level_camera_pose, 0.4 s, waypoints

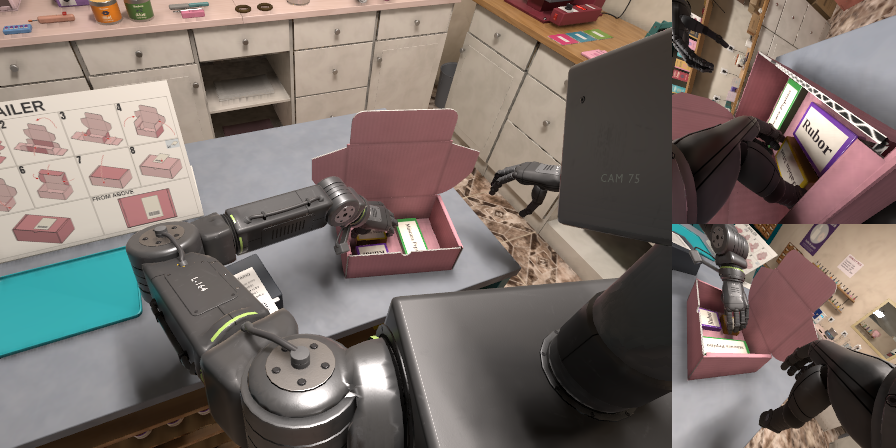R 377 530 550, -15 98 15, -73 -21 65, 58, tips 13 4 105, 17 74 105, 4 74 105, -11 75 103, -23 76 92. L 113 658 560, -5 93 38, -99 1 -15, 64, tips 13 -3 105, 18 -81 105, 3 -77 105, -10 -75 102, -24 -76 91. Base. Camera 685, 4 75 66, 100 -5 0
R594633387485598515427479565058t500500500i500500500m500500500r500500500l500500500 L528664390495593538401501485064t500500500i500500500m500500500r500500500l500500500 B500500500

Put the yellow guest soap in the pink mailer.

R593629397473585544456448573057l500501500 L529659388494593537401500485070t500503500i500497500m500496500r500497500l500497499
